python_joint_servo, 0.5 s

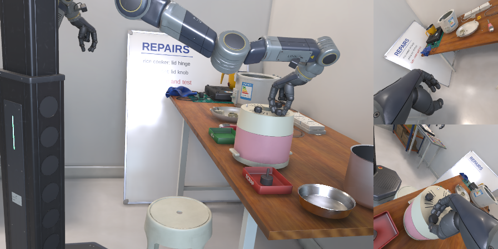R joints 70 70 -50 32 81 -106 -109, 407 -572 210, 0 0 -100, 36 93 0, 20, tips 15 29 124, 24 64 125, 7 65 125, -10 40 65, -21 39 59. L joints 60 33 -30 127 41 -115 -3, 386 310 314, 0 0 -100, -100 9 0, 23, tips 15 -28 124, 24 -66 126, 7 -66 125, -10 -40 66, -22 -39 60. Torso joints 638. Base. Camera -731 -883 460, 83 48 -28, 52 -85 9
right.servo_j([1.221, 1.227, -0.870, 0.550, 1.410, -1.857, -1.908])
right.gripper.move(0.020)
right.move_thumb(0.015, 0.029, 0.124)
right.move_index(0.024, 0.064, 0.125)
right.move_middle(0.007, 0.065, 0.125)
right.move_ring(-0.010, 0.040, 0.065)
right.move_little(-0.021, 0.039, 0.059)
left.servo_j([1.048, 0.582, -0.526, 2.225, 0.708, -2.013, -0.054])
left.gripper.move(0.023)
left.move_thumb(0.015, -0.028, 0.124)
left.move_index(0.024, -0.066, 0.126)
left.move_middle(0.007, -0.066, 0.125)
left.move_ring(-0.010, -0.040, 0.066)
left.move_little(-0.022, -0.039, 0.060)
torso.move(0.638)
base.move(0.000, 0.000, 0.000)

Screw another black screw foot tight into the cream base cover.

right.servo_j([1.412, 1.059, -0.837, 0.936, 1.360, -1.647, -1.368])
right.gripper.move(0.003)
right.move_thumb(0.016, 0.047, 0.119)
right.move_index(0.022, 0.054, 0.122)
right.move_middle(0.006, 0.055, 0.121)
right.move_ring(-0.010, 0.040, 0.060)
right.move_little(-0.021, 0.040, 0.055)
left.servo_j([1.048, 0.583, -0.525, 2.225, 0.709, -2.014, -0.053])
left.move_little(-0.021, -0.039, 0.060)
